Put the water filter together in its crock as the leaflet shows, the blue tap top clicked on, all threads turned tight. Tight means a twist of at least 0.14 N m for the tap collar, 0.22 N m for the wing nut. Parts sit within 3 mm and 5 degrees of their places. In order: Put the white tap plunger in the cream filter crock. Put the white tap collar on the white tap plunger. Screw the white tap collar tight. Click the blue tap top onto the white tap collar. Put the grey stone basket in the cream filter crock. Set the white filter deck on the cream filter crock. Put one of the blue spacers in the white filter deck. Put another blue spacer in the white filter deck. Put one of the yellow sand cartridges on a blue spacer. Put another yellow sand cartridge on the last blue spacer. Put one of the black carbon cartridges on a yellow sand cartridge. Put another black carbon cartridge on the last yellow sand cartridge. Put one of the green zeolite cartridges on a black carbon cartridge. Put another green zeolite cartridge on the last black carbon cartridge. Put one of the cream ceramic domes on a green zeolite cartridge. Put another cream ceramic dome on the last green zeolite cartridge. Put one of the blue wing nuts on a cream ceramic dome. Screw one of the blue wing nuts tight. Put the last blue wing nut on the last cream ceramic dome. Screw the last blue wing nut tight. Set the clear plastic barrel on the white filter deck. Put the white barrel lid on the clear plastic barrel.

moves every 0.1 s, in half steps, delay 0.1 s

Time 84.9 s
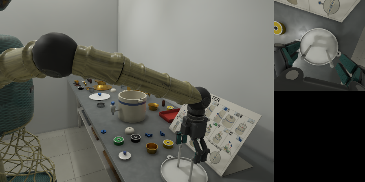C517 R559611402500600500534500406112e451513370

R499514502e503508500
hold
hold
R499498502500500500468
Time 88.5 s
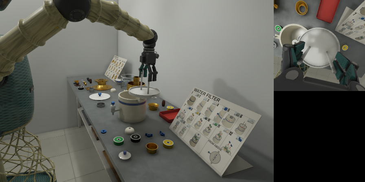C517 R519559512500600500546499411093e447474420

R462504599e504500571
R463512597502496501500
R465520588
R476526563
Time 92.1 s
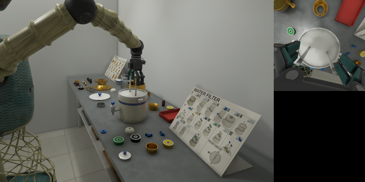C517 R503573535500600500548500412112e448475435

R498454499500500500460e491486492
R494430492500500500460e484476484
R487420481500500500460e478466474
R469438459500500500460e474462453
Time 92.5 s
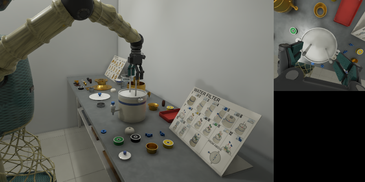C517 R502560533500600500548500412076e444470432

R450472438500500500464e473464433
R443506424e474472421
R442528420499500502500e479482422
R443546424e482490428
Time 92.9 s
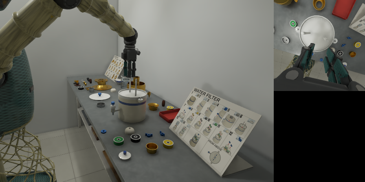C517 R490559518500600501547500412041e439464416

R444556427e485496433
R445562431e489502441
R451566433e491506448
R455570439e496510455
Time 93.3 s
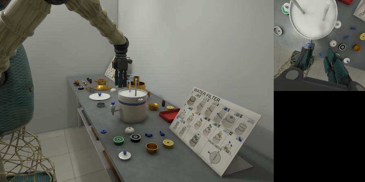C517 R479572502500600500548500412041e436463403

R456576443e499512460
R458580447e504514470
R463584451e508518478
R466588456e513520487
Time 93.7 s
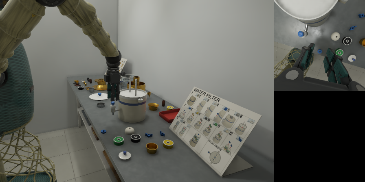C517 R470590491500600500548500412041e436467395

R471592463498500499500e518524497
R477594471e524528509
R484594479e529530519
R490576487
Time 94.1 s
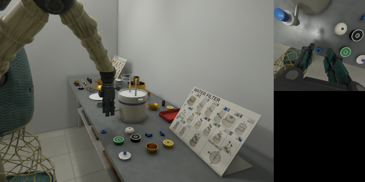C517 R465610484500600500548500412041e442473397

R497550495
R497524500
hold
hold
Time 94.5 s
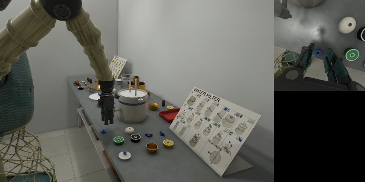C517 R464617483500600500548500412041e444475400

hold
R500500500
hold
R493502496
R479506488
R473516485e499502494
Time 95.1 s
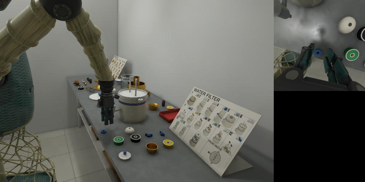C517 R463618482500600500548500412041e444474400

R477530486
R486542491
R494544498
R497542500
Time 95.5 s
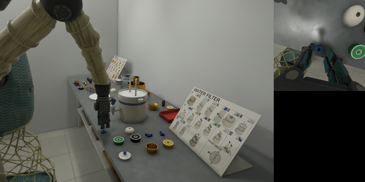C517 R459625480500600500548500412041e446477403

R500536500e518522513
R500524500
hold
hold
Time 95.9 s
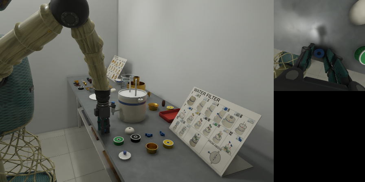C517 R459632480500600500548500412041e449480405

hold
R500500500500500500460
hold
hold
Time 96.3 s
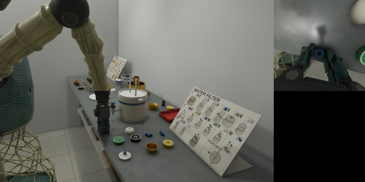C517 R459632480500600500548500412030e449480405

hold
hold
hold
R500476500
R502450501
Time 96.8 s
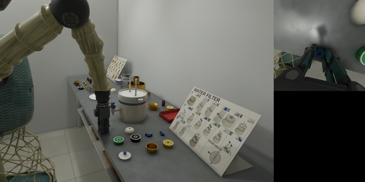C517 R459631480500600500548500412029e448479404

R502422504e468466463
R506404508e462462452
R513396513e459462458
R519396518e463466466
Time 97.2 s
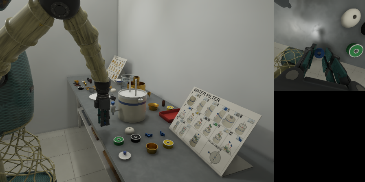C517 R460613481501600500548500412029e440471396

R525398523e470470477
R530402530e476474488
R536404535e481480497
R540408539e486482507
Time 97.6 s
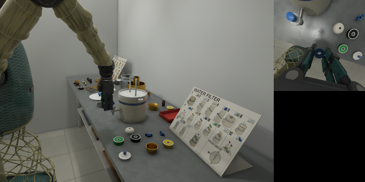C517 R467589487500600500548500412028e434465393

R544414544e492484516
R548416548e498486524
R551420551e503490531
R555424553
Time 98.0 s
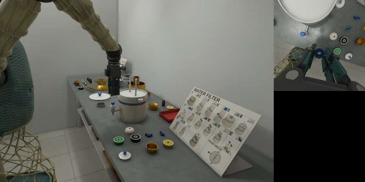C517 R475573496500600500548500412028e433462397

R559432557
R562436562
R568446565e523510560
R569456568
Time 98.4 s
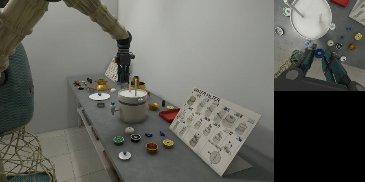C517 R488558508500600499548500412028e436462410

R570476566
R564492564
R545514546501500498500e526528547
R523528522
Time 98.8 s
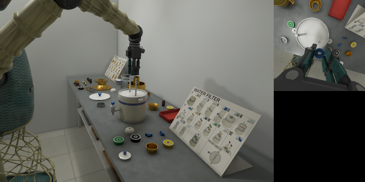C517 R503553522500600499547500412028e442467424

R509522505
hold
R499500502
hold
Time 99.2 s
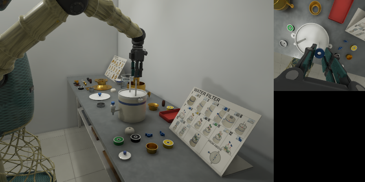C517 R504557523500600500547500412028e443468425

hold
hold
R498506499
R500514497
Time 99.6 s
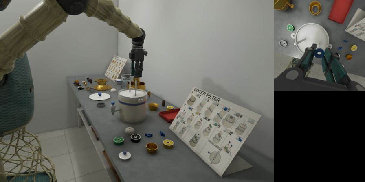C517 R505557523500600500547500412028e443469425

R501518498
R500520500
R499528502
R499540502
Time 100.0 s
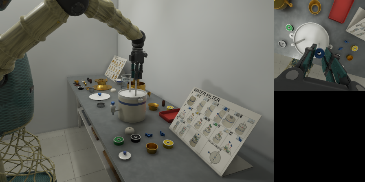C517 R505561523500600500548500412028e444470425

R501558498e519524503
R501570498e522530502
R501578498e520530507
R500576500e519530508
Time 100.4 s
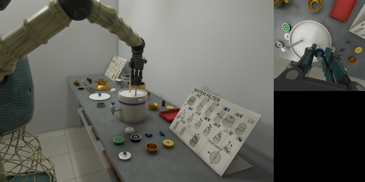C517 R505574523500600500548500412028e448476427

R500560500
R501542498
R500520497
hold
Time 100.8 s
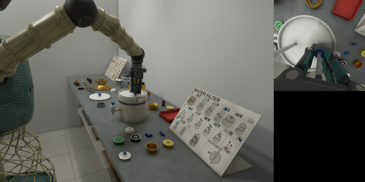C517 R505586523500600500548500412028e450479428

hold
R500500500
R500500500500500500512
hold
hold
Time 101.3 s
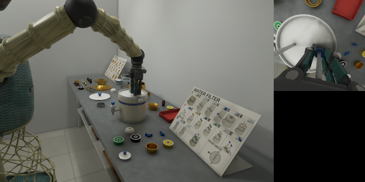C517 R505586523500600500548500412031e450479428

hold
R500498500
R500480500
R500456500
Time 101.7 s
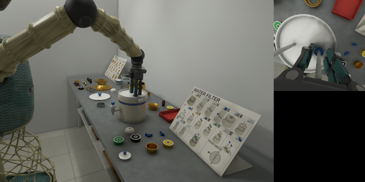C517 R505586523500600500548500412040e450478428

R497426500e483474489
R497408500e480470486
R500402500e478466489
R500406500e477468494
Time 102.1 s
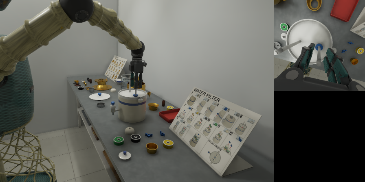C517 R505567523500600500547500412040e446472425

R500426500e483476496
R500450500e488486498
R502476501
hold
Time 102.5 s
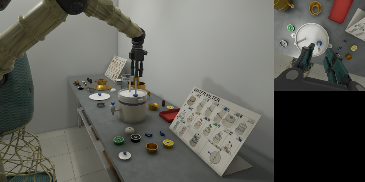C517 R505555523500600500547500412040e443468424

hold
R498500499
hold
B500500504
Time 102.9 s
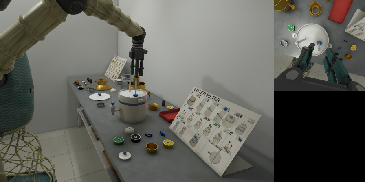C517 R505555523500600500547500412040e443468424

B500500511
B500500519
B500500526
R499500504 B500500533
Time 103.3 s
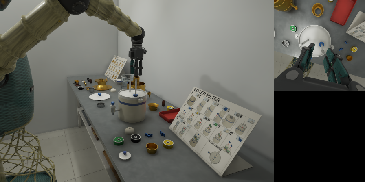C517 R503555531500600500551500414040e445468431

B500500541
R499500504 B500500548
B500500554
B500500560
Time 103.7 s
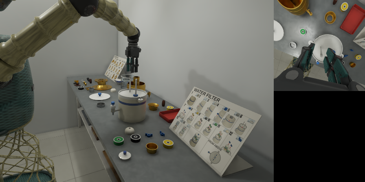C517 R494555556500600500562500421040e450468451

B500500565
R499500502 B500500569
B500500573
B500500577
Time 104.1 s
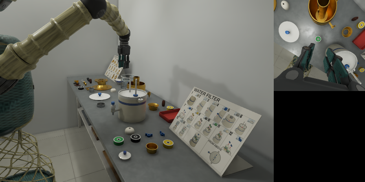C517 R475555591500600500576500435040e453468481

R497498500 B500500580
B500500582
B500500583
R499500502 B500500583
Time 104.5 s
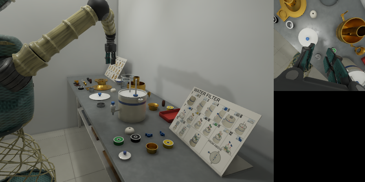C517 R442555628500600500590500456040e447468516

B500500583
B500500583
R498498499 B500500581
B500500578
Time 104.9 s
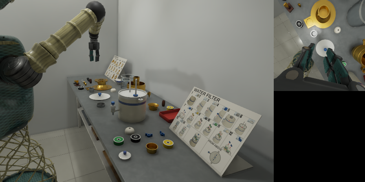C517 R400555657500600500598500479040e434468549

B500500576
B500500572
R500500500 B500500567
B500500563
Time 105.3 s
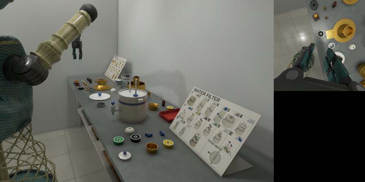C517 R358555673500600500600500502040e415468575

B500500558
B500500550
R501500498 B500500544
B500500538
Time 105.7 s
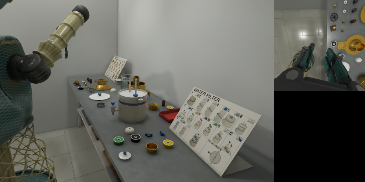C517 R325555678500600500598500518040e399468590

R503500500 B500500530
B500500523
B500500515
R504498498 B500500507
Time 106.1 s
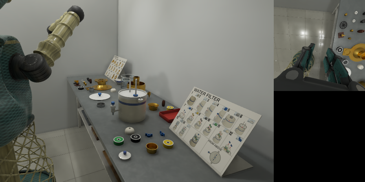C517 R309555679500600500596500526040e390468596

B504500499
B512500492
B522500485
B532500478
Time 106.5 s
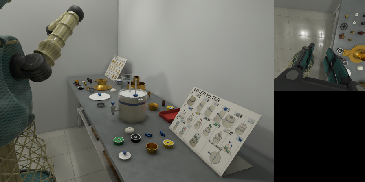C517 R311554681500600500597500526040e393468599

B542499471
B550498465
R503502503 B555498463
B560498461
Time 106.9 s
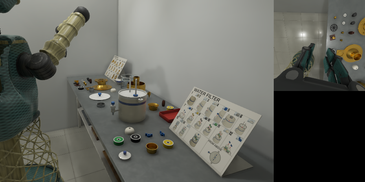C517 R333555703500600500599500515040e405468611

R500500500 B562498460
B562498459
B561498460
B556498463
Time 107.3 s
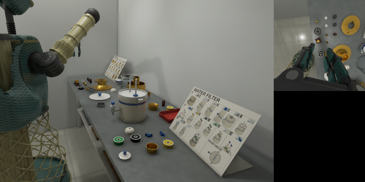C517 R358555722500600500600500505040e422468625

B550498467
B544499472
R498498499 B535499479
B524499484
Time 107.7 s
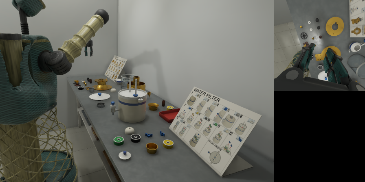C517 R381555737500600500600500496040e435468634

R495496496 B513500491
R495496496
hold
hold
